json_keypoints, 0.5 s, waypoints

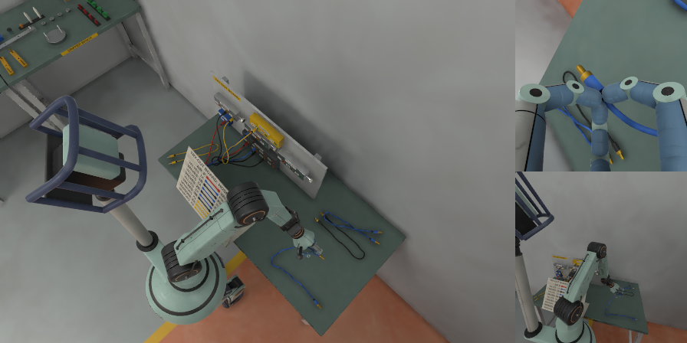R 405 -304 905, 14 -65 -75, -11 74 -66, 3, tips 0 -8 130, 11 4 132, -8 2 133. Base. Camera 66 -338 2278, 28 32 -90, 72 -69 -2
{"arm": {"points": [388.8, -226.1, 995.1, 406.7, -312.1, 912.5, 404.2, -295.2, 897.5], "thumb": [0.0, -8.3, 130.2], "index": [10.9, 3.8, 132.5], "middle": [-7.7, 2.5, 133.1]}, "base": [0.0, 0.0, 0.000]}

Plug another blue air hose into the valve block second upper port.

{"arm": {"points": [406.9, -115.7, 1015.9, 433.9, -197.3, 931.5, 429.5, -182.8, 918.5], "thumb": [0.0, -3.4, 127.7], "index": [-0.6, -0.2, 124.8], "middle": [4.7, -2.6, 124.3]}, "base": [0.2, 0.0, -0.001]}
